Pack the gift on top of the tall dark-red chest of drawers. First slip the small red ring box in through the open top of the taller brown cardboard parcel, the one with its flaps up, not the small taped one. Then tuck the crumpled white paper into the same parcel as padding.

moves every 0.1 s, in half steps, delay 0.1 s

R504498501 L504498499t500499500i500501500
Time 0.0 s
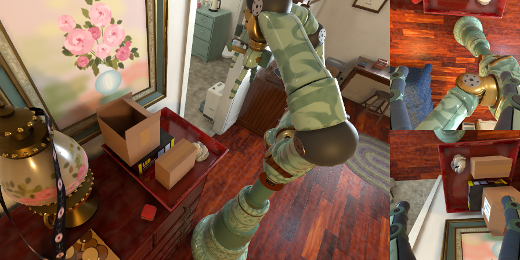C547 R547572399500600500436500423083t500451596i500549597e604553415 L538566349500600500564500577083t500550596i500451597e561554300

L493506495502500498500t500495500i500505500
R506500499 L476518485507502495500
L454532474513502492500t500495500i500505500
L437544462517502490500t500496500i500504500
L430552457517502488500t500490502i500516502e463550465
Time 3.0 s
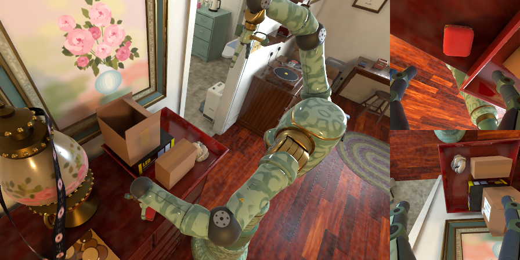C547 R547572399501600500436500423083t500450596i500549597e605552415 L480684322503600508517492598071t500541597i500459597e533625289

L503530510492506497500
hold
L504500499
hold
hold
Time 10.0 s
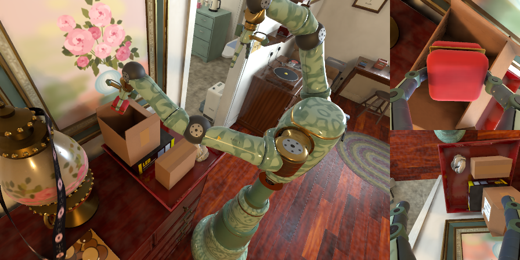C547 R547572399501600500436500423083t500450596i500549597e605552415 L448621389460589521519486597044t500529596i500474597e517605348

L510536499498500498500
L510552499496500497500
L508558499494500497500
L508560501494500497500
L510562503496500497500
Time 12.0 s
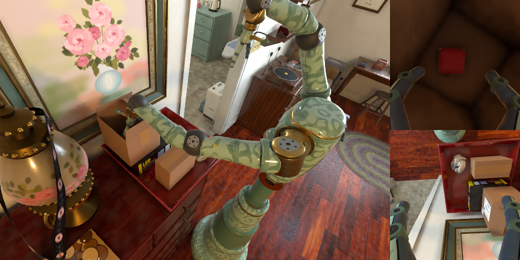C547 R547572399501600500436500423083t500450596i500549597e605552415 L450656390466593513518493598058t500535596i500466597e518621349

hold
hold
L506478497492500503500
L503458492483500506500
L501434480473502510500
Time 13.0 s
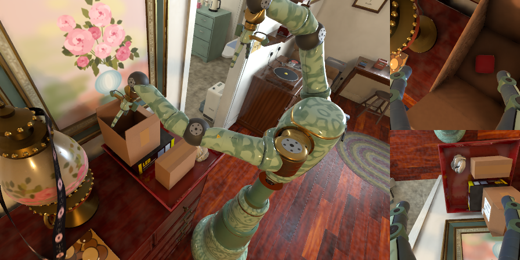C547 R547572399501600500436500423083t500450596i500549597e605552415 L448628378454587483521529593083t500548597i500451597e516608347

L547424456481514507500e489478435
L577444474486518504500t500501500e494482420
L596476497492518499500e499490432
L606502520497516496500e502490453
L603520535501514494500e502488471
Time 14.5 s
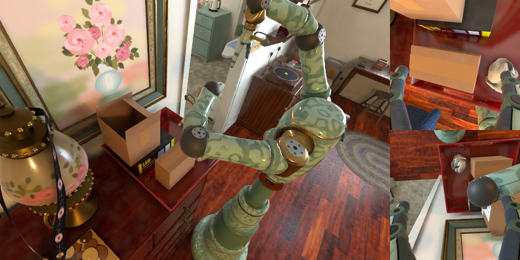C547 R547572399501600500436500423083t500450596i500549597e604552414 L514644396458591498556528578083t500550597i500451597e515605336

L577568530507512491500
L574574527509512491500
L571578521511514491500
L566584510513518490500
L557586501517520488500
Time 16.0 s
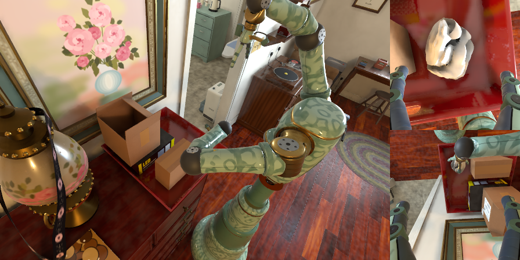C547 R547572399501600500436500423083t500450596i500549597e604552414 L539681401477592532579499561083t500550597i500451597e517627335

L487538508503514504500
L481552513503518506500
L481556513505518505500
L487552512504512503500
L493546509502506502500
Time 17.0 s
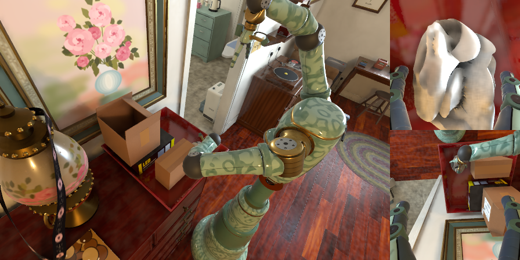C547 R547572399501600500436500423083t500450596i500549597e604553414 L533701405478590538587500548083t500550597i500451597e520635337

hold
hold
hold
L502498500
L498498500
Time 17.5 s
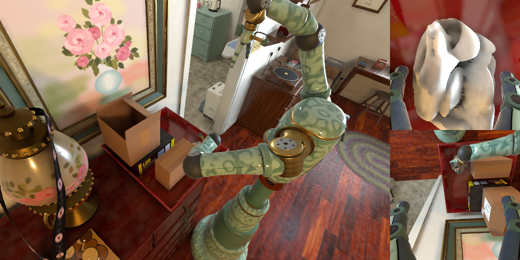C547 R547572399501600500436500423083t500450596i500549597e604553414 L533700405478590539587500548083t500550597i500451597e520635336

hold
hold
hold
Lt500493500i500510500
Lt500488500i500512500
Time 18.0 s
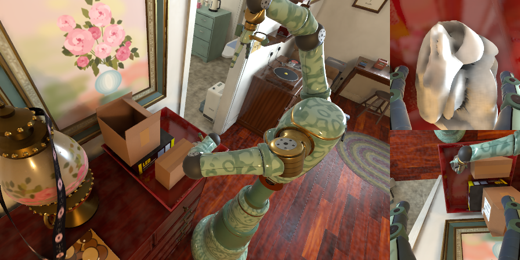C547 R547572399501600500436500423083t500450596i500549597e604553414 L532700405478590539587500549083t500548597i500452597e519635336

Li500511500
Lt500491499i500508499
Lt500494500i500504500
Lt500501501i500504501
Lt500498502i500512501
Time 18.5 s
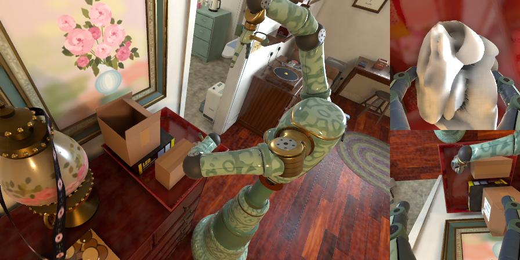C547 R547572399501600500436500423083t500450596i500549597e604553414 L532700405478590539587500549065t500538597i500462597e519635336

Lt500493502i500520500
L504490501t500490501i500518500
L504474501498496500500t500486499i500518498
L500452502498490500500t500485499i500516498
L495430509498486500500t500485499i500517498
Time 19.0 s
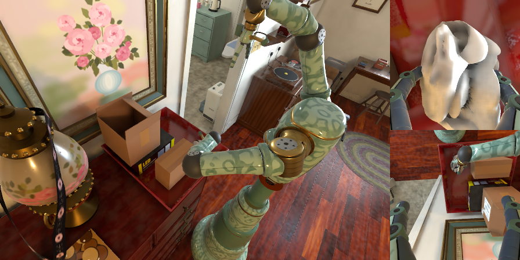C547 R547572399501600500436500423083t500450596i500549597e604553414 L532695405477590537586501552060t500538597i500467597e519632336

L488414518498484500500t500487500e488452516
L479408527498482498500i500518498
L470410532498482498500
L462412533500482500500
L456414532502482500500
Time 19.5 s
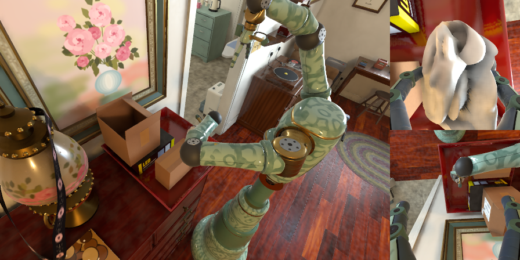C547 R547573399501600500436500423083t500450596i500549597e604552415 L524671412472591532576501565057t500536597i500468597e516620340

L452418531502484498500t500485499i500519497
L447420527502484498500
L441422524504484499500
L438424520504484499500
L433426515504484499500
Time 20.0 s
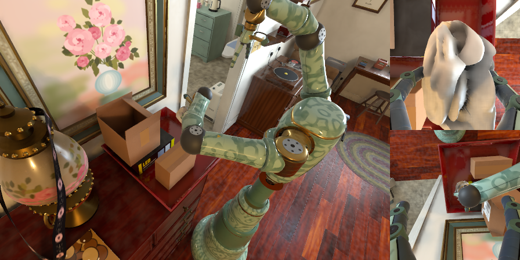C547 R547572399501600500436500423083t500450596i500549597e604552415 L508650419469590529565497576054t500534597i500469597e516610344

L430428507506484499500
L427432499506484499500
L425436494506484501500
L424440486506484501500
L422446478506484499500
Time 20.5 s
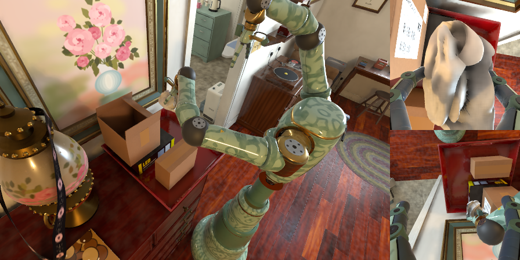C547 R547572399501600500436500423083t500450596i500549597e605552415 L486632419465589529553493585052t500533597i500470596e516603345

L421452470508484499500
L420456462508484501500
L421464452508484501500
L424472445508486501500
L427478439508486501500
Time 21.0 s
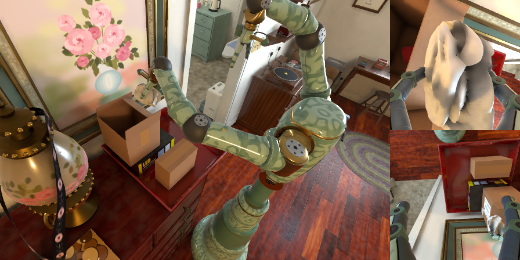C547 R547572399501600500436500423083t500450596i500549597e605552415 L464622408462587531540485591052t500533597i500470596e517599344

L433486438508486501500
L444492443506488499500
L457498451506490499500
L471500461504492501500
L482500470502494502500
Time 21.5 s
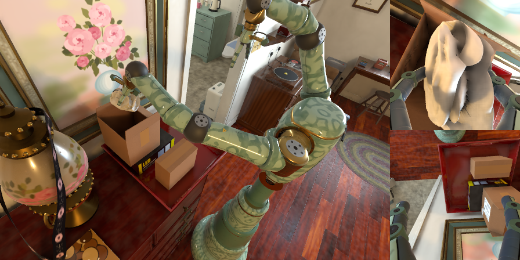C547 R547572399501600500436500423083t500450596i500549597e605552415 L448620394459585532530480593051t500532597i500471596e517599344

L496500484
L503498496
hold
hold
L510516499500500498500
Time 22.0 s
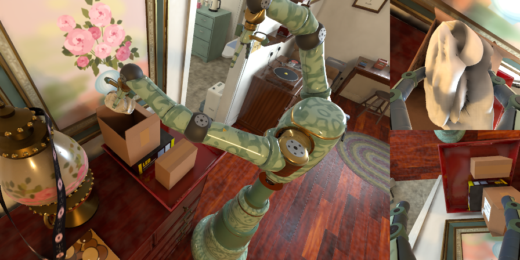C547 R547572399501600500436500423083t500450596i500549597e605552415 L446620392458585532529479593051t500532597i500471596e517599344

L510536499497500496500
L510550499497502496500
L510558499497502496500
L510560499497500496500
L510560499497500496500
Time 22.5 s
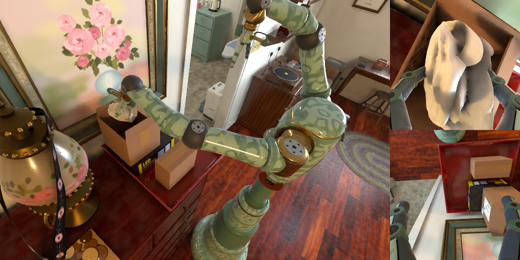C547 R547572399501600500436500423083t500450596i500549597e605552415 L447634392462587530529480594051t500532597i500471596e516605342

L510560499497502496500
L508558499497502496500
L508554499497500496500
L508548499497500496500
L506538499
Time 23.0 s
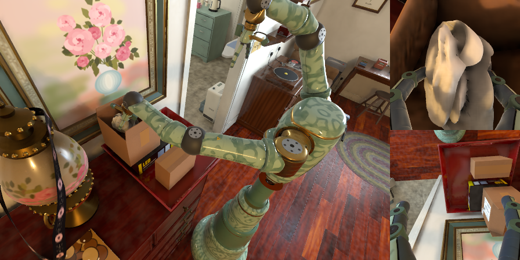C547 R547572399501600500436500423083t500450596i500549597e605552415 L447650391465589528529482594051t500532597i500471596e516612343

L508530499498500498500t500492500i500513499
L508516499t500497500i500504500
L508504499500500500500t500501500i500499500
Lt500503500i500497500
Lt500505500i500495500
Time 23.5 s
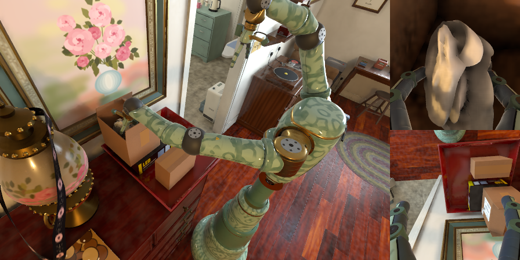C547 R547572399501600500436500423083t500450596i500549597e605552415 L448655391466590528529482594055t500534597i500469596e516614345

Lt500506500i500493500
Lt500503500
Li500497500
Lt500499500
hold
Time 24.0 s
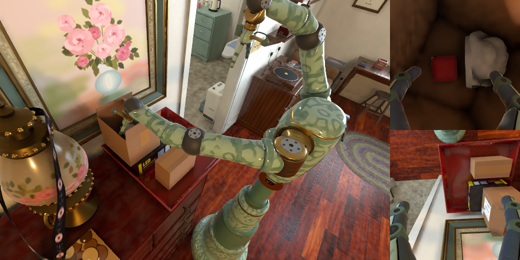C547 R547572399501600500436500423083t500450596i500549597e605552415 L448655391466590528529482594065t500538597i500463597e516614345

hold
hold
hold
hold
L508496497
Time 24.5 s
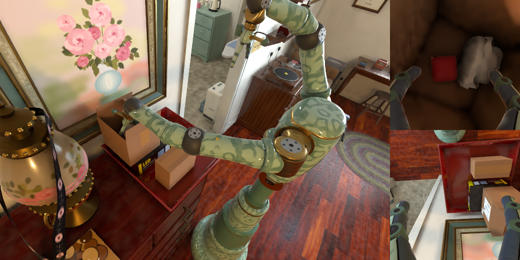C547 R547572399501600500436500423083t500450596i500549597e605552415 L448655391466590528529482594065t500538597i500463597e516614345

L512496496
hold
hold
hold
L506474499502502498500
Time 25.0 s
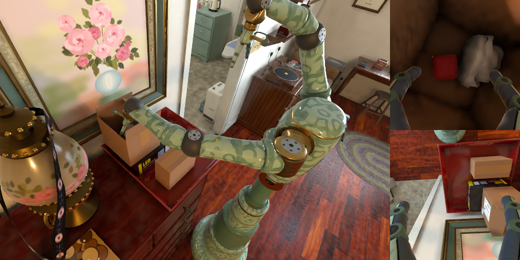C547 R547572399501600500436500423083t500450596i500549597e605552415 L448655391466590528529482594065t500538597i500463597e516614343

L506450497504502497500
L507428491505502495500
L508410483507502495500t500505500i500494500
L511404474507502495500t500511500i500488500
L512406468508502497500t500511500
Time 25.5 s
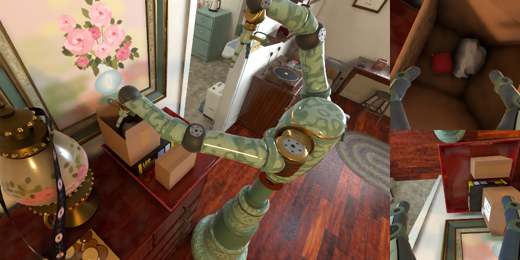C547 R547572399501600500436500423083t500450596i500549597e605552415 L448635388470590533530476592074t500543597i500458597e515605341

L513410462506500499500
L517412457504500499500
L522414453504500501500
L530420450503500504500
L546436450501500506500
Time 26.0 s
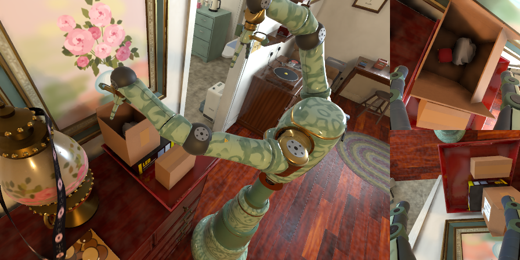C547 R547572399501600500436500423083t500450596i500549597e605552415 L452612376470588537530472591083t500550597i500451597e516597329

L564456453497498508500
L581488471495496509500
L592514494493498507500
L589520504490498501500
L579512506490498497500
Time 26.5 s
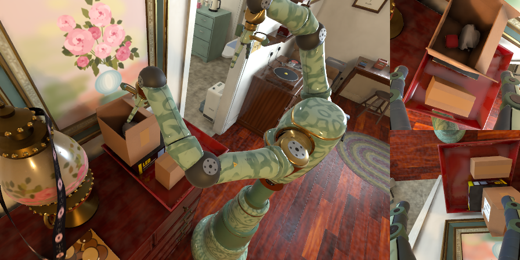C547 R547572399501600500436500423083t500450596i500549597e605552415 L472609370464588532530478593083t500550597i500451597e520600309

L563502500492500497500
L548494494496502497500
L529494494497500496500
hold
hold
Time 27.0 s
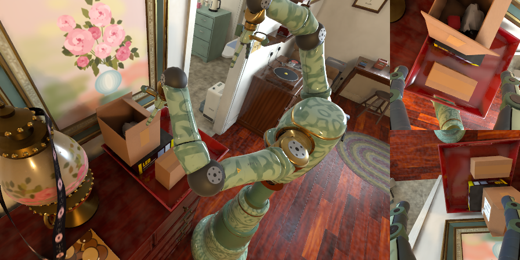C547 R547572399501600500436500423083t500450596i500549597e604552415 L482610369466590528529482594083t500550597i500451597e521600306

hold
hold
hold
hold
L502498502
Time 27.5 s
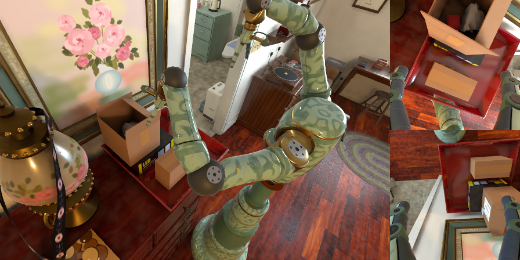C547 R547572399501600500436500423083t500450596i500549597e605552415 L482610369466590528529482594083t500550597i500451597e521600306

hold
hold
hold
hold
hold
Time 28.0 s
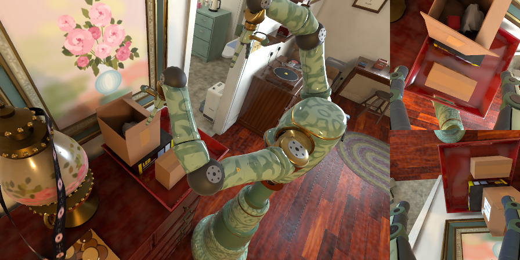C547 R547572399501600500436500423083t500450596i500549597e605552415 L481610369466590528529482594083t500550597i500451597e521600307

hold
hold
hold
hold
hold
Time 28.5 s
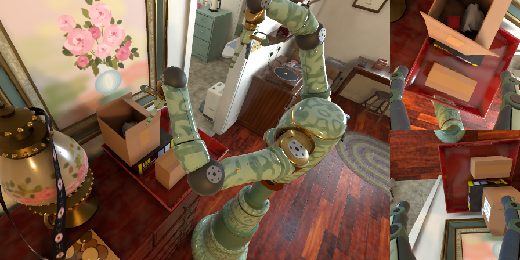C547 R547572399501600500436500423083t500450596i500549597e605552415 L481610369466590528529482594083t500550597i500451597e521600307

hold
hold
hold
hold
hold
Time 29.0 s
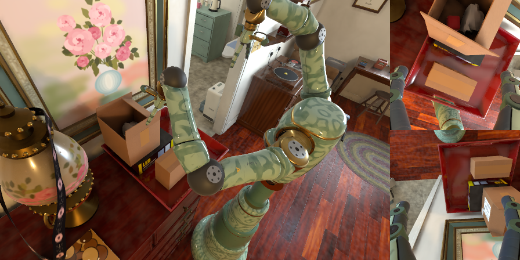C547 R547572399501600500436500423083t500450596i500549597e605552415 L481610369466590528529482594083t500550597i500451597e521600307

done
